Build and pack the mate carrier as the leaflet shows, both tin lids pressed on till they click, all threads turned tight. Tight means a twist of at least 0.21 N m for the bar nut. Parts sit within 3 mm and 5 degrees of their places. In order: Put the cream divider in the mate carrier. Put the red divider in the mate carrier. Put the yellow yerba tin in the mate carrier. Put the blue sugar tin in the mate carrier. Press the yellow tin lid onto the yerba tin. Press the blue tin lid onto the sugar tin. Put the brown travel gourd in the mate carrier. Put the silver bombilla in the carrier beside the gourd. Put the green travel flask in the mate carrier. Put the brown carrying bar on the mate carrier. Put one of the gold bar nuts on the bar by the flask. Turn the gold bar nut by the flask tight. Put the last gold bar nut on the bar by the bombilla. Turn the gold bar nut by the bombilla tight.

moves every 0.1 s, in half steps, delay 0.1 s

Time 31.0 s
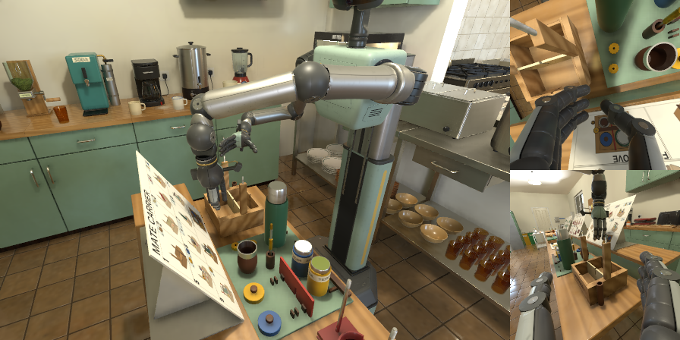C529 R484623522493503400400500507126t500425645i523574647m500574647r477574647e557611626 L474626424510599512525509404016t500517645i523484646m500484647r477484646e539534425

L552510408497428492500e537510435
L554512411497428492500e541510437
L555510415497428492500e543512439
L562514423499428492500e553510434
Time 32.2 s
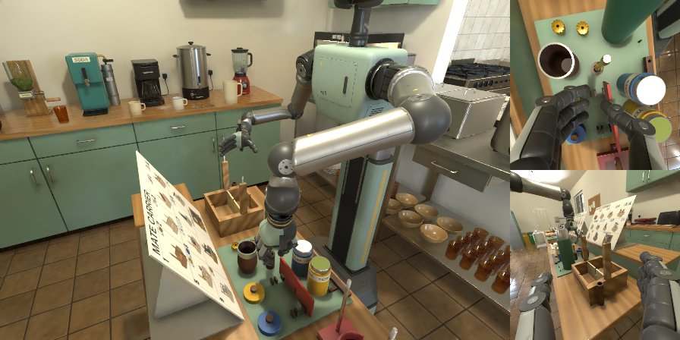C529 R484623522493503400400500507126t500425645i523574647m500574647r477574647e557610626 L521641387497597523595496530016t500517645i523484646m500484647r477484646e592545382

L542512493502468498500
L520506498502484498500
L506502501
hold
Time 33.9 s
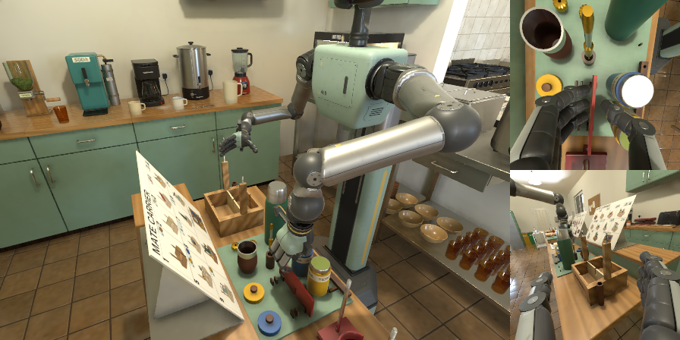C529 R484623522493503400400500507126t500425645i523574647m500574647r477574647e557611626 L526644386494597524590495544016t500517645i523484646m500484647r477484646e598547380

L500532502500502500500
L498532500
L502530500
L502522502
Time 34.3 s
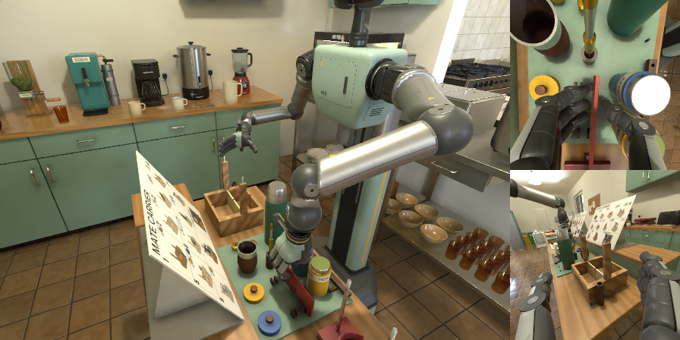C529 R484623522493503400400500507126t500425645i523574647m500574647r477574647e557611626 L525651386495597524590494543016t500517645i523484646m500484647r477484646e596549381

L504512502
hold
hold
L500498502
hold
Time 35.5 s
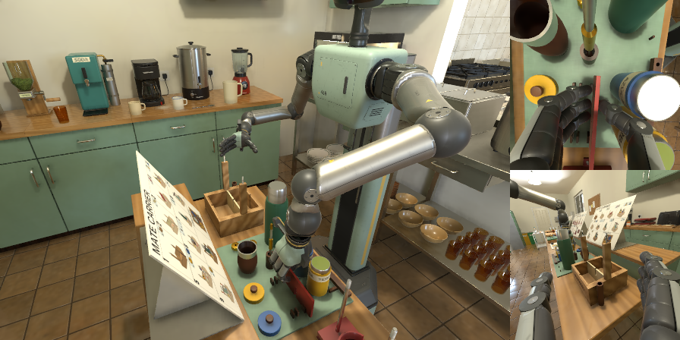C529 R484623522493503400400500507126t500425645i523574647m500574647r477574647e557611626 L525652386494597524590495543007t500513645i523488646m500488647r477488646e596550381

Li500505500m500505500r500504500
Lt500501500i500505500m500500499r500505500
Lt500496498i500502499m500503498r500502499
Lt500485493i500506497m500507497r500505497
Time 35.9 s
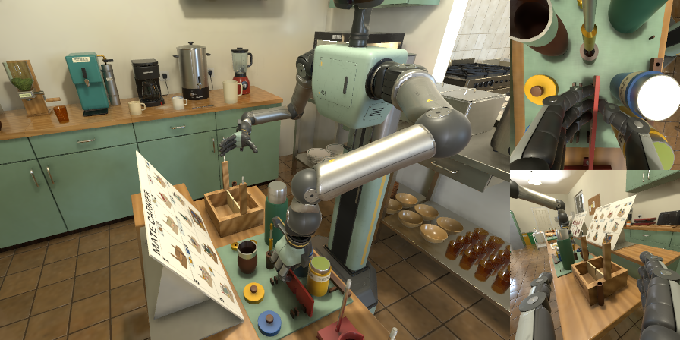C529 R484623522493503400400500507126t500425645i523574647m500574647r477574647e557611626 L525652386494597524590495543004t500513646i523492647m500491647r477491647e596550381

Lt500476487i500509495m500512495r500509495
Lt500475486i500512494m500513494r500511494
Lt500477487m500514494r500512495
hold
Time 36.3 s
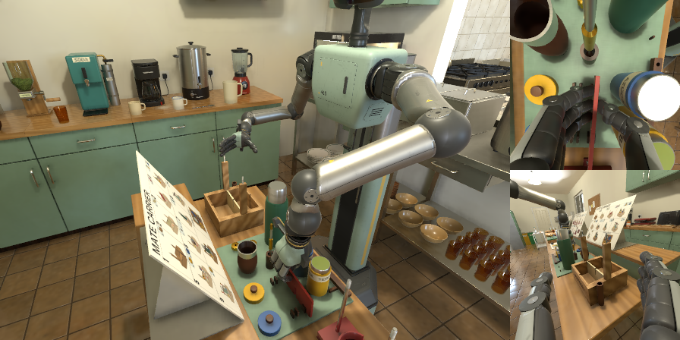C529 R484623522493503400400500507126t500425645i523574647m500574647r477574647e557611626 L525652386494597524590495543000t500510644i523492646m500492646r477491646e596550381

hold
L502482502
L502462502
L502440502
L502422504502502500500
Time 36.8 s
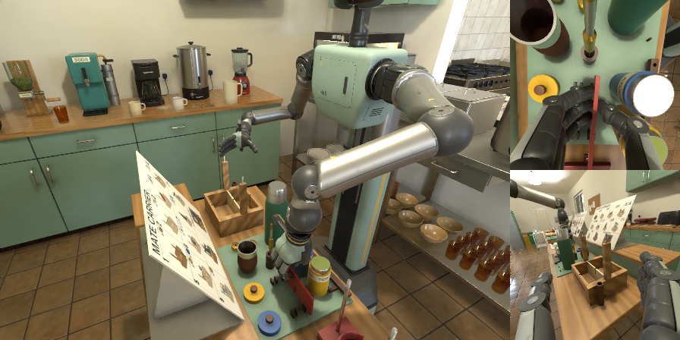C529 R484623522493503400400500507126t500425645i523574647m500574647r477574647e557611626 L525649386494597524590495543000t500510644i523492646m500492646r477491646e597548381

L497404506502510500500e500456498
L491398513500524498500e479438506
L485402524500544496500e450420518
L478410533500562496500e429410530
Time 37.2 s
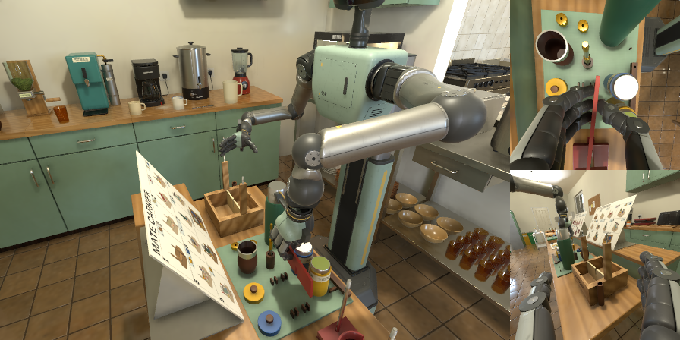C529 R484623522493503400400500507126t500425645i523574647m500574647r477574647e557611626 L524627388497597525595495531000t500509644i523492646m500492646r477491646e595534382

L476428535500570496500e418414541
L476444537498572496500e415424550
L476456537498572496500
L476462537498572496500
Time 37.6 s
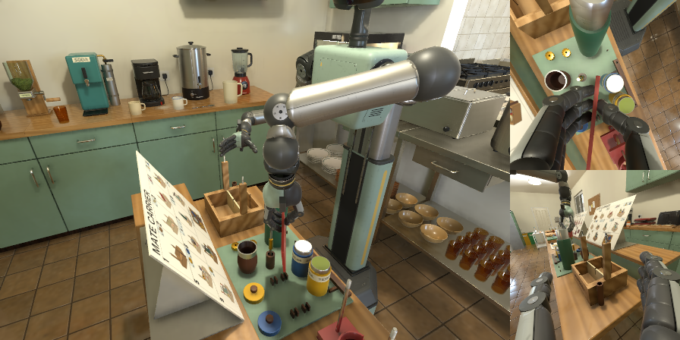C529 R484623522493503400400500507126t500425645i523574647m500574647r477574647e557611626 L520614394511597522599492487000t500509644i523492646m500492646r477491646e583521388

L478466539498572496500e427450563
L476468539498574496500e431448568
L474468541498574496500e439456567
L476470541498572498500e449464562
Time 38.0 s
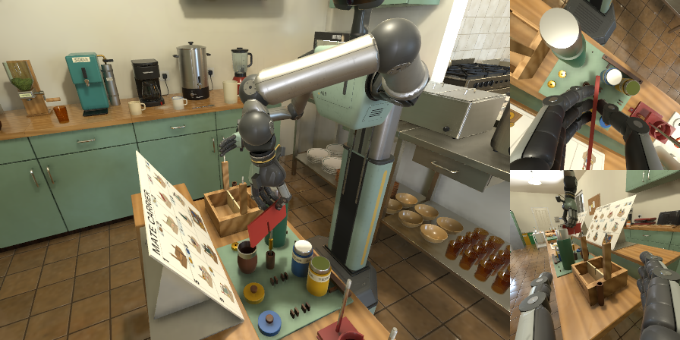C529 R484623522493503400400500507126t500425645i523574647m500574647r477574647e557611626 L514607402523597511577489437000t500509644i523492646m500492646r477491646e568510400

L474472541496572498500
L477476543496572498500
L475476543496572498500
L475478543496572500500
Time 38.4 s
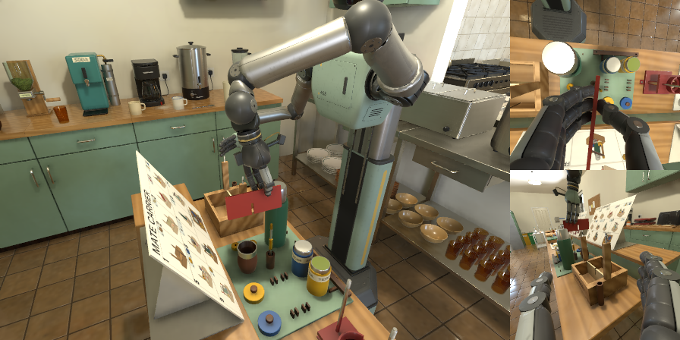C529 R484623522493503400400500507126t500425645i523574647m500574647r477574647e557611626 L508601411527596493527486405000t500509644i523492646m500492646r477491646e558501416

L475478545496572500500
L477478543496572500500
L477476543498574500500
L477478543498572500500
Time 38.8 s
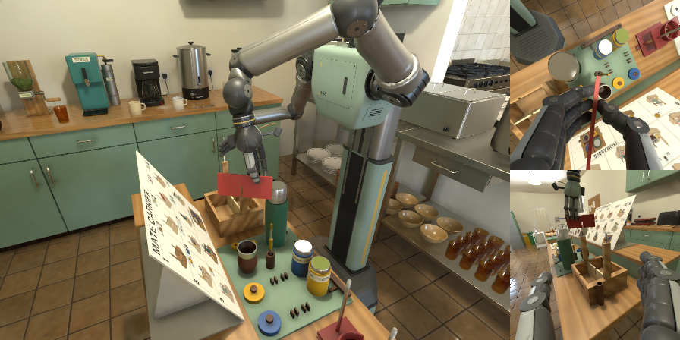C529 R484623522493503400400500507126t500425645i523574647m500574647r477574647e557611626 L502596420520596479480483404000t500509644i523492646m500492646r477491646e556495424

L477478543496574502500
L476478541498572504500e511478513
L476478541499572506500e514486498
L478480539499570506500e515488494
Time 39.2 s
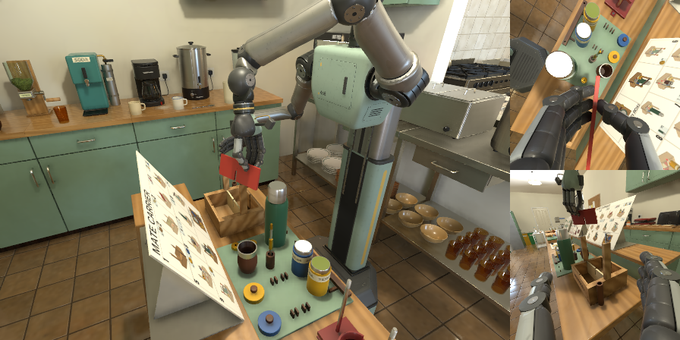C529 R484623522493503400400500507126t500425645i523574647m500574647r477574647e557611626 L495591430502595470428481433000t500509644i523492646m500492646r477491646e558489429

L478480539498570504500e515496486
L476480541500572504500e514496484
L476482541500574504500
L476482539501572506500
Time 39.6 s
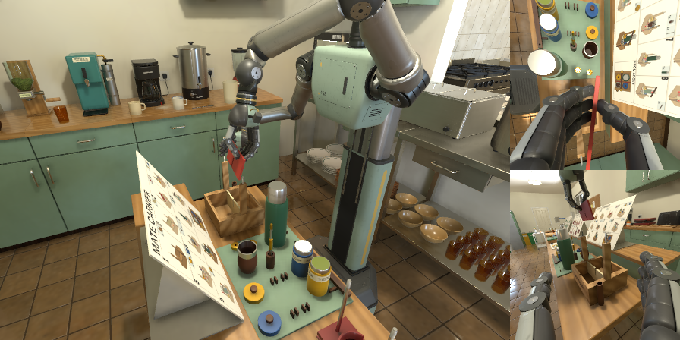C529 R484623522493503400400500507126t500425645i523574647m500574647r477574647e557611626 L489588439484595473405478480000t500509644i523492646m500492646r477491646e562487427

L476486539501570506500t500479488m500515493r500513494
L474488539501572506500
L474492541500574504500
L474496541502572504500e507504487
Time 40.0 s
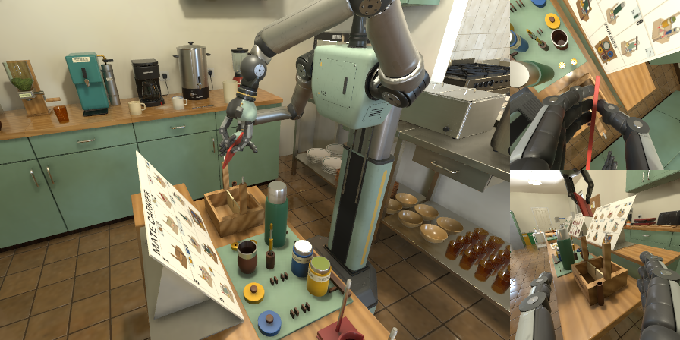C529 R484623522493503400400500507126t500425645i523574647m500574647r477574647e557611626 L484585447471594484407475525000t500509644i523492646m500492646r477491646e565486424

L472502541503574506500e500512484
L472512539503574506500e489532471
L476538535502568504500e475548471
L477566531502562504500e464558480
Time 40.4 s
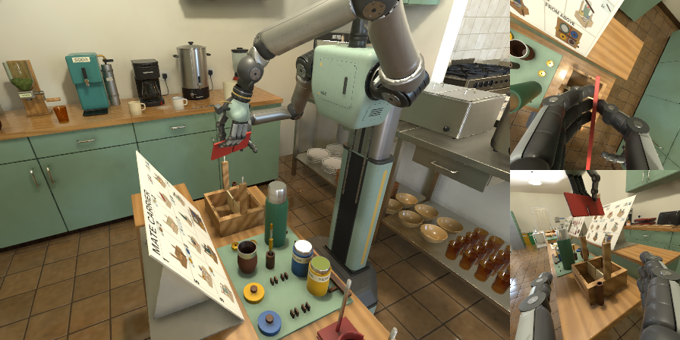C529 R484623522493503400400500507126t500425645i523574647m500574647r477574647e557611626 L476587458465593506439472574000t500509644i523492646m500492646r477491646e563492419

L486588520502538504500e459572478
L495604509502518502500e459578478
L502608502
L504608500
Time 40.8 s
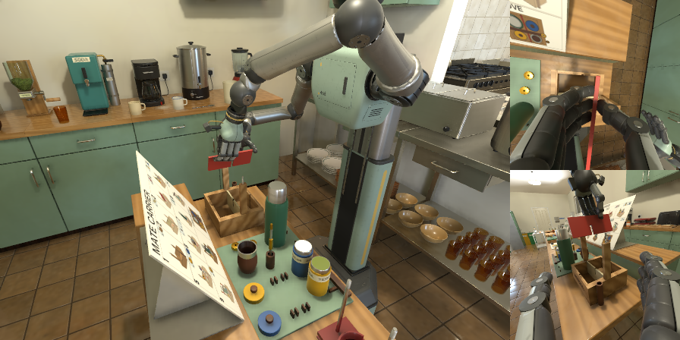C529 R483623522493503400400500507126t500425645i523574647m500574647r477574647e557611626 L473607461466593516459471586000t500509644i523492646m500492646r477491646e555506415

L504600498e469574491
L504594498e474580487
L502572498e484572486
L504546498e491550491
